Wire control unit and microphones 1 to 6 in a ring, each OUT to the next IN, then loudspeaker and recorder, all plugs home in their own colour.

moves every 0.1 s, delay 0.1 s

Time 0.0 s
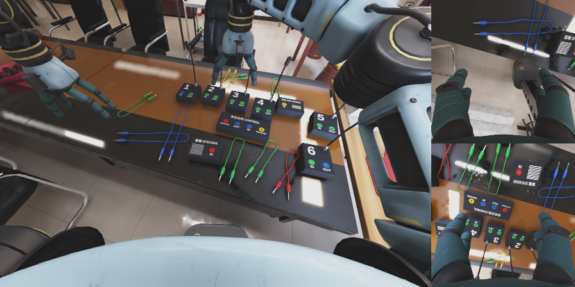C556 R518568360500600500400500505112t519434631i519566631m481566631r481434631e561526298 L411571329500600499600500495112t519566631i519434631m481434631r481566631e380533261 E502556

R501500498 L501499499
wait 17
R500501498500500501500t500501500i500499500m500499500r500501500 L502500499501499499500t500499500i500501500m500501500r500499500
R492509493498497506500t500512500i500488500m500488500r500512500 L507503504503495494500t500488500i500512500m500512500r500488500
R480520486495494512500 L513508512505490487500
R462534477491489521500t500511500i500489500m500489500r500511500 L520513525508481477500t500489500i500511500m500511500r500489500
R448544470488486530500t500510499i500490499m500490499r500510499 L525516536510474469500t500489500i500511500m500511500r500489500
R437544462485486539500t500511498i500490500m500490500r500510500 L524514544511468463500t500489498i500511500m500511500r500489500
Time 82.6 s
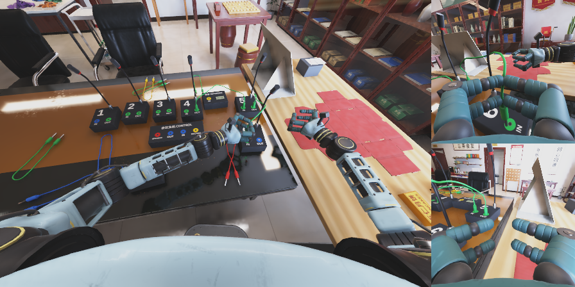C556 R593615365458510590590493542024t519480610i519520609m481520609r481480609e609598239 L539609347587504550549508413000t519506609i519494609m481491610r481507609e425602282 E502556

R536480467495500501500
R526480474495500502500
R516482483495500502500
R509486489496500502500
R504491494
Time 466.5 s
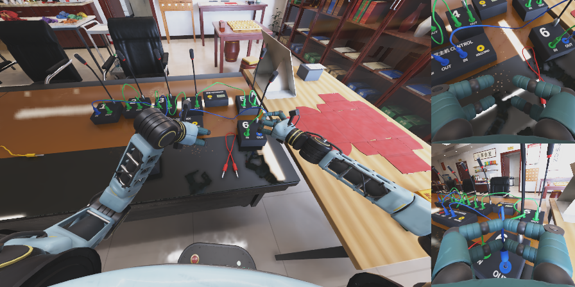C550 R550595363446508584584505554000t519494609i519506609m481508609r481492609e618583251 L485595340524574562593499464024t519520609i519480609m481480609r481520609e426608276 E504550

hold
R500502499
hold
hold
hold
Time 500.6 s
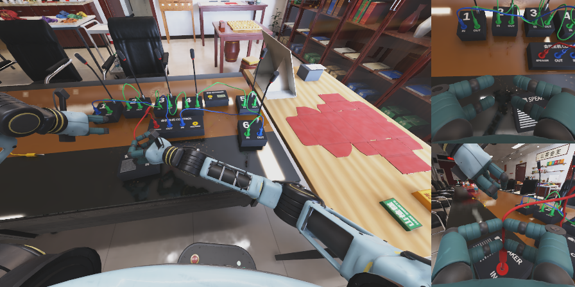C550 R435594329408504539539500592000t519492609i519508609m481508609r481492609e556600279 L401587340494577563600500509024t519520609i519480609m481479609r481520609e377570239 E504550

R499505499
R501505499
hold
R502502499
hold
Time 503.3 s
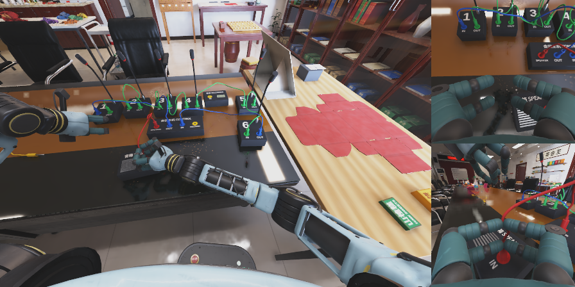C550 R434604329408504539539499592000t519493609i519507609m481508608r481493608e554603277 L401587341494577564600500509024t519520609i519480609m481479609r481520609e377570240 E504550

R500500500t500498499i500501498m500501499r500498499
Rt500492500i500508500m500508501r500491501
Rt500488500i500512500m500512501r500488501
Rt500489500i500512501m500512501r500488501
Rr500491501
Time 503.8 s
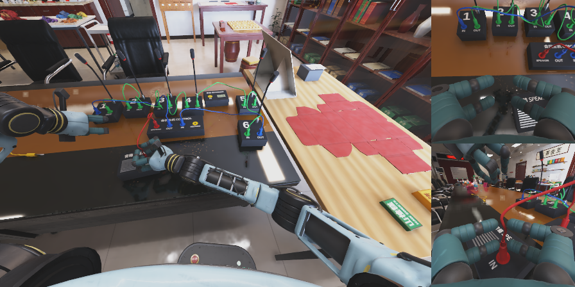C550 R434604329408505539539500592015t519484609i519515609m481515609r481485609e555603276 L401587340494577563600500509024t519520609i519480609m481479609r481520609e377570239 E504550

Rt500498500i500504500m500503500r500496500
Ri500501500r500499500
R501499499
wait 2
R512497495 L501504504502505500500
R523495491500500499500 L501510509504511500500
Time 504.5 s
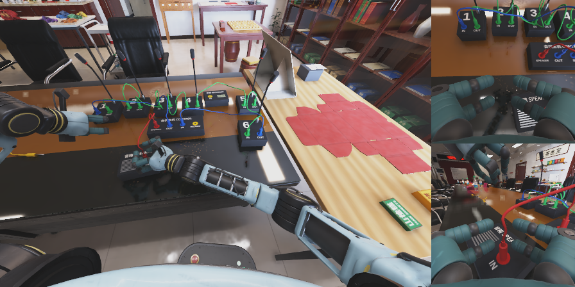C550 R434604329408504539539500592025t519480609i519520609m481520609r481479609e555603276 L401587340494577564600500509024t519520609i519480609m481479609r481520609e377570239 E504550

R537492487498500496500e539499502 L501517515506518500500
R544488485496500491500e547490509 L501522519508524500500
R545484487493499484500e547475521 L501527523509529499500
R541483490491499477500e541461530 L501530525510531499500
R538483491489499473500e532450536 L500529524510531498500
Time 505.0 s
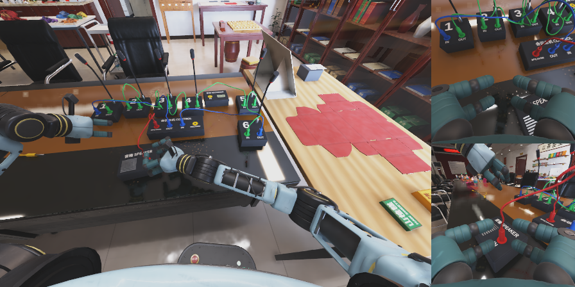C550 R447601325409513539539500592024t519480609i519520609m481520609r481479609e568602277 L402593346511572568599499485024t519520609i519480609m481479609r481520609e378573237 E504550

R536484491488499471500 L499527523510528497500
R534486490488499471500 L498522519508524497500
R532487491490498473500 L498517515507519498500e497489518
R527489492491498477500 L498512510505514498500
R522491493493498481500 L499507506504509499500
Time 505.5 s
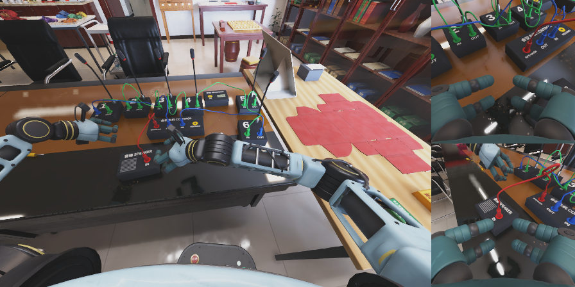C550 R461596322420550533539500592024t519480609i519520609m481520609r481479609e579583289 L403604355539564566586499450024t519520609i519480609m481479609r481520609e377571242 E504550

R516493495495499486500 L500503503
R511495496497499491500 L500501501501502500500
R506497498498500495500
hold
R502499499
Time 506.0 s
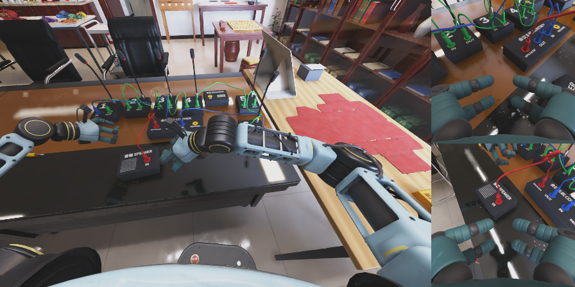C550 R467594320430566528537500593024t519480609i519520609m481520609r481479609e579574293 L403606357545561565582500443024t519520609i519480609m481479609r481520609e377569245 E504550

hold
hold
R501499499 L501498498
R501495499e499493501 L501494498e500495501
R501487499e499486501 L501487498e500488501
R501478499e499478501 L501478499e500480501
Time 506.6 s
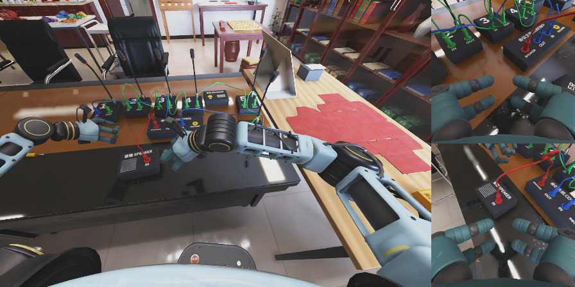C550 R467594320431567528537500593024t519480609i519520609m481520609r481479609e579574293 L403606357545561565582500443024t519520609i519480609m481479609r481520609e377569245 E504550

R501470499e498473501 L501469499e500475501
R501468499e498471501 L501467498e500472501
R501468499e498471501 L501468498e500471501
R501471499e499472500 L501471498e500472501
R501472499e499472500 L501472499e500471501
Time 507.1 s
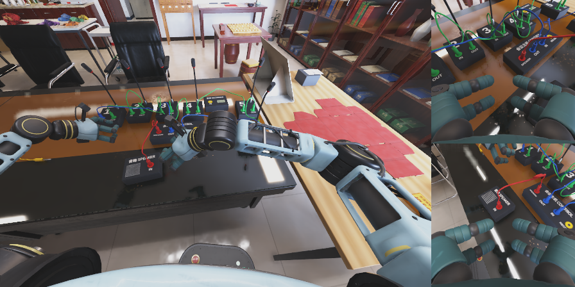C550 R467592320431567528537500593024t519480609i519520609m481520609r481479609e579574293 L403604357545561565582500443024t519520609i519480609m481479609r481520609e377570245 E504550

R501472499e499472500 L501471499e500471501
R501474499e499473500 L501474499e500471501
R501481499e499477499 L501480499e500475501
Le500483501
hold
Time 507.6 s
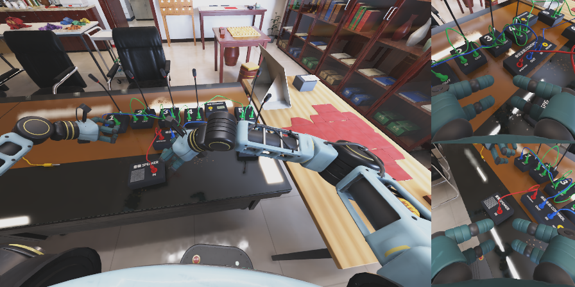C550 R467593320431567528537500593024t519480609i519520609m481520609r481479609e579574293 L403606357545561565582500443024t519520609i519480609m481479609r481520609e377570245 E504550

R501498499
hold
hold
B500501500
B501505502
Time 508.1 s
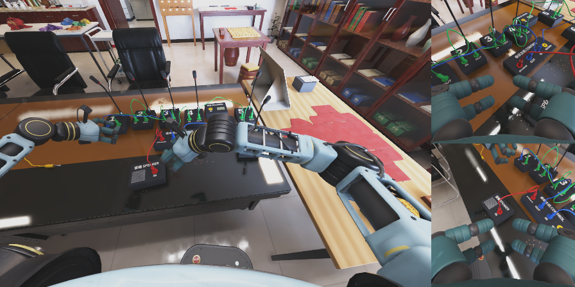C550 R467594320431567528537500593024t519480609i519520609m481520609r481479609e579574293 L403606357545561565582500443024t519520609i519480609m481479609r481520609e377569245 E504550

B501510504
B502516506
B502522508
B503527510
B504532512
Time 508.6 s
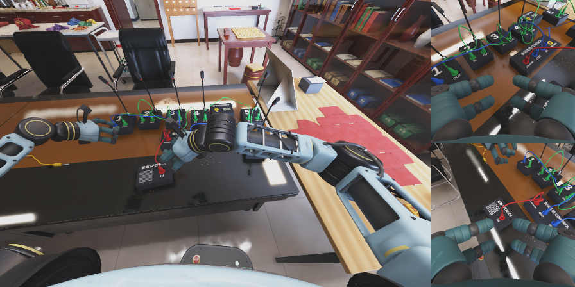C550 R467594320431567528537500593024t519480609i519520609m481520609r481479609e580574292 L402606357545561565582500443024t519520609i519480609m481479609r481520609e378569245 E504550

B504537514
B504542516
L500499498 B505546517
B506550518
B506553520
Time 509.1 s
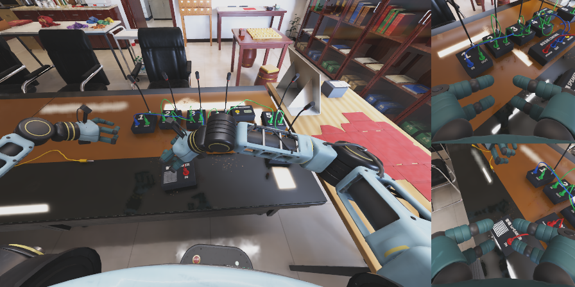C550 R467594320431567528537500593024t519480609i519520609m481520609r481479609e582574292 L402606357545561565582500443024t519520609i519480609m481479609r481520609e380569245 E504550

B506556521
B506559522
B506561523
B506563524
B506565524
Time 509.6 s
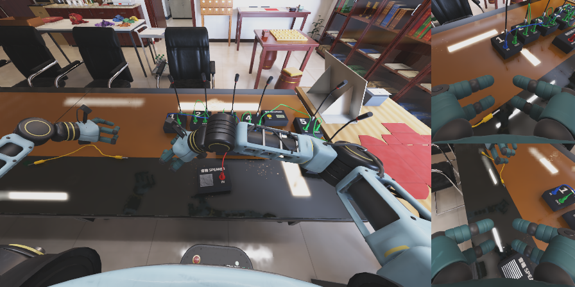C550 R467594320431567528537500593024t519480609i519520609m481520609r481479609e583574291 L402606357545561565582500443024t519520609i519480609m481479609r481520609e381569245 E504550

B506565525
B506565525
B507565524
B507564524
B506563524
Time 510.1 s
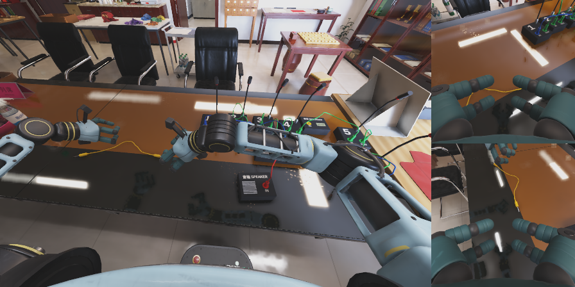C550 R467594320431567528537500593024t519480609i519520609m481520609r481479609e583574292 L403606357545561565582500443024t519520609i519480609m481479609r481520609e381569245 E504550

B506561523
B506559522
B506556521
B505553520
B505549518
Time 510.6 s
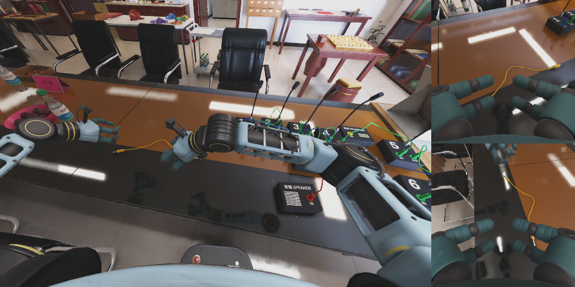C550 R468594320431567528537500593024t519480609i519520609m481520609r481479609e583574292 L403606357545561565582500443024t519520609i519480609m481479609r481520609e381569245 E504550

B505545517
B505540515
B504536514
B503531512
B503526510
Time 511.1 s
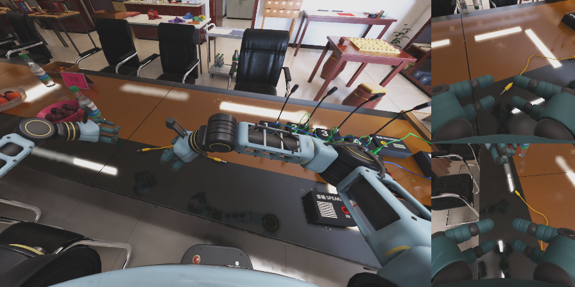C550 R468594320431567528537500593024t519480609i519520609m481520609r481479609e582574292 L403606357545561565582500443024t519520609i519480609m481479609r481520609e379569245 E504550

B503521507
B502515505
B501509503
hold
R502499498
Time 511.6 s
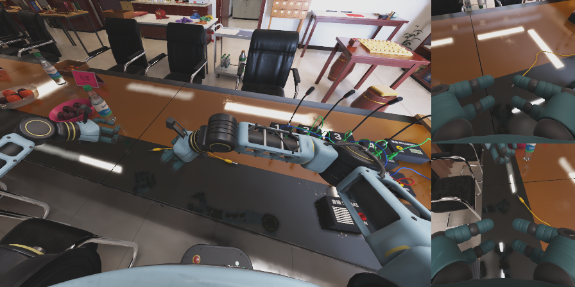C550 R468594320431567528537500593024t519480609i519520609m481520609r481479609e581574293 L403606357545561565582500443024t519520609i519480609m481479609r481520609e378569244 E504550

hold
hold
hold
R506507504499500496500 L504509497499504501500
R514516509497500492500 L509518496497509502500
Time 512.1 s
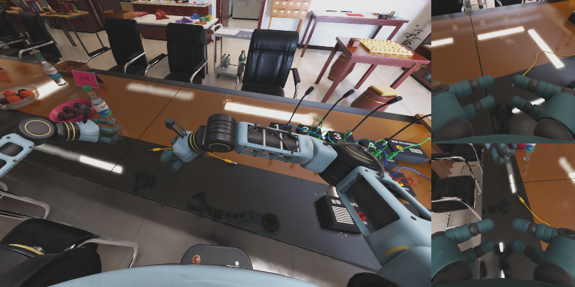C550 R467594320431567528537500593024t519480609i519520609m481520609r481479609e579574293 L403606357545561565582500443024t519520609i519480609m481479609r481520609e377569245 E504550

R523526516495500487500 L516527495494514505500e499487520
R528533521494500484500 L518532496491517508500e502495526
R533540526492500481500 L523533499488518512500e509514533
R537545528491500478500 L528532503485519515500e517529541
R540549530491500476500 L535530507483520519500
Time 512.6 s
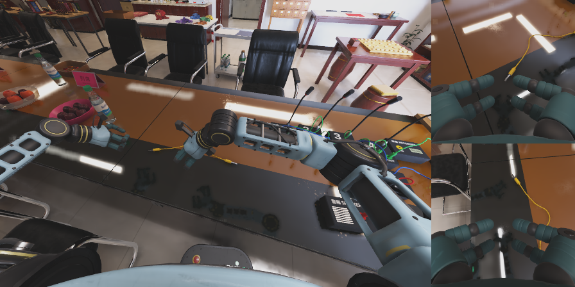C550 R477606327445581522537500593024t519480609i519520609m481520609r481479609e580572293 L409618356550572548569500428024t519520609i519480609m481479609r481520609e378568252 E504550

R543550531491500475500 L538526510483520521500
R544551531491500475500 L540524512485520523500
R544551531491500475500 L539523513486520524500
R541548529491500476500 L539523513488520525500
R539545527492501478500 L538524512489521525500
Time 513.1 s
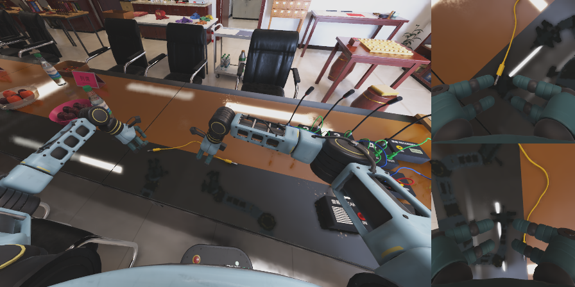C550 R494627339475596510537500593024t519480609i519520609m481520609r481479609e575571294 L423630359536592518546500411024t519520609i519480609m481479609r481520609e389580271 E504550

R533538523493501481500 L536523511491520524500
R528531518495501485500 L533522510493519522500
R520522512497500489500 L529518508495516519500
R514515508498500492500 L523515506497513516500
L517511504498510512500
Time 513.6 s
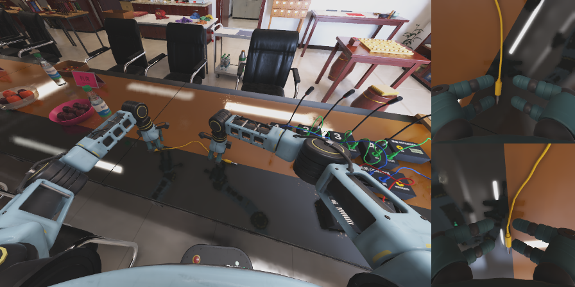C550 R506641347497600500538501593024t519480609i519520609m481520609r481479609e564573295 L435640363509600502522500402024t519520609i519480609m481479609r481520609e405583288 E504550

L511508503499507508500
R502501500 L507504501
hold
hold
hold
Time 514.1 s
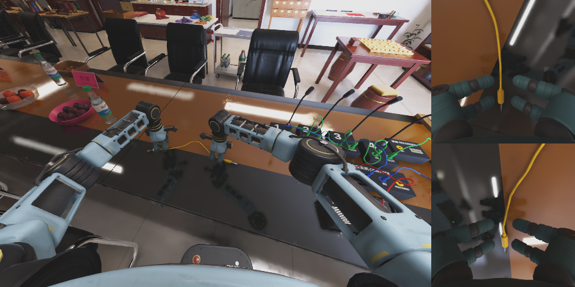C550 R508643348500600500538500593024t519480609i519520609m481520609r481479609e561573295 L439643364500600500514500401024t519520609i519480609m481479609r481520609e411583292 E504550

hold
R501499498
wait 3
R502504499500497500500i500499500m500499500r500501500 L500506501i500501500m500501500r500499500
R503510498500495500500t500502499i500496498m500496498r500504498 L500512503t500497499i500504498m500504498r500496498
R503517498500494500500t500504500i500496500m500496500r500504500 L500519503500499501500t500496500i500504500m500504500r500496500
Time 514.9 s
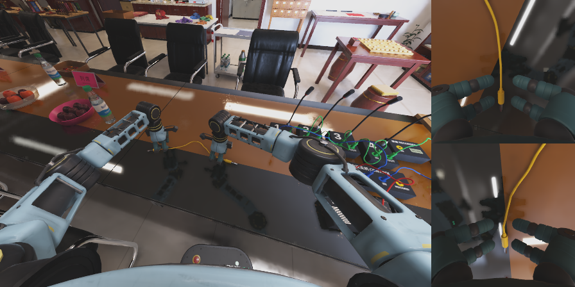C550 R508643348500600500536500593024t519480609i519520609m481520609r481480609e562573295 L439644364500600500514500401024t519520609i519480609m481480609r481520609e412583292 E504550

R502521498t500503499i500496498m500496498r500504498 L501521502t500497499i500504498m500504498r500496498
R501520499t500502501i500498501m500498501r500502501 L501519500t500498501i500501501m500502501r500499501
R501517499501499500500t500502499i500496498m500496498r500504498 L501515499t500497498i500504498m500504498r500496498
R501512499t500499501i500501501m500501501r500499501 L500510499t500500501i500499501m500499501r500501501
R501508499t500503498i500496498m500496498r500504498 L500507498t500500501i500500501m500500501r500500501
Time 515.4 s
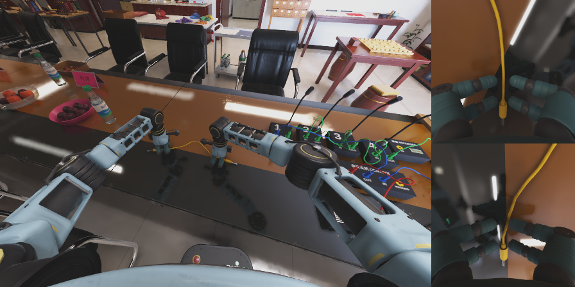C550 R508651348500600500532500595015t519484608i519515608m481515608r481485608e560576294 L439651365500600500515500401014t519516608i519485608m481485608r481515608e415585293 E504550

Rt500500501i500501502m500501502r500499502 L501504498t500501501
Ri500501501m500501501r500499501
L501501499
Rt500504501i500496501m500496501r500504501 Lt500495500i500505500m500505500r500495500
hold
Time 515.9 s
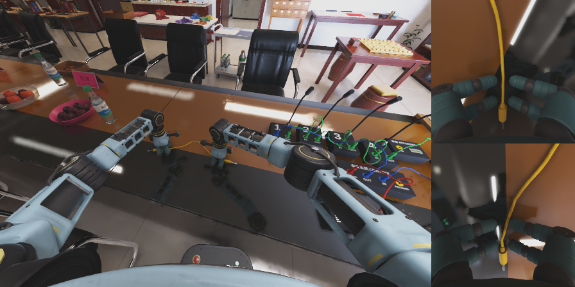C550 R508652348500600500532500595015t519485608i519515608m481515608r481484608e559577294 L439652365500600500515500401015t519516609i519484609m481484609r481516609e416586293 E504550

Rt500504501
R501501499t500505500i500495500m500495500r500505500 Lt500496501i500504501m500505501r500495501
Rt500505500i500495500m500495500r500505500 Lt500496501i500504501m500504501r500496501
Rt500505500i500495500m500495500r500505500 Lt500496501i500504501m500505501r500496501
Rt500505500i500495500m500501500r500499500 Lt500495500i500505500m500505500r500495500
